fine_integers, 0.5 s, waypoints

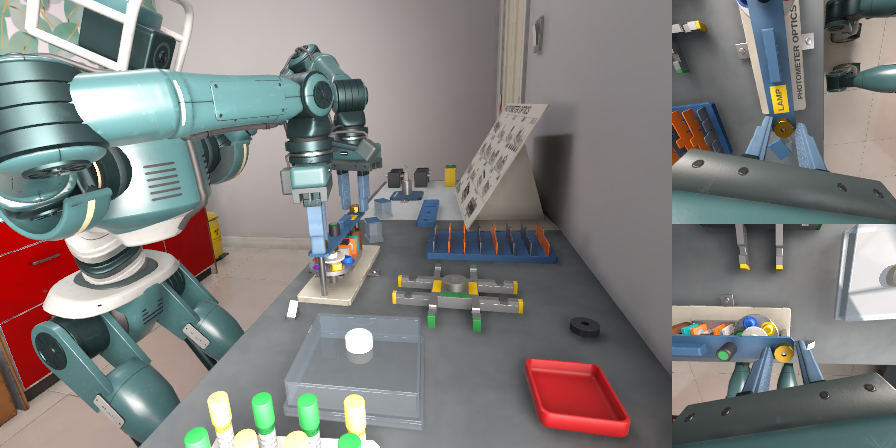R 441 -110 102, 0 0 -100, 25 -97 0, 33. L 440 106 102, -1 0 -100, -94 35 1, 33. Base. Camera 643 -619 290, -31 91 -29, 95 30 -8
44085,-10976,10151,-31166,-3909,-34,3279,43974,10565,10239,17830,-25827,-81,3257,0,0,0

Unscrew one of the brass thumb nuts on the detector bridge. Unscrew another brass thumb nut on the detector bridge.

44046,-10956,10159,-28705,12621,-4,3279,43974,10535,10206,2162,-31275,-16,3257,-20,0,0
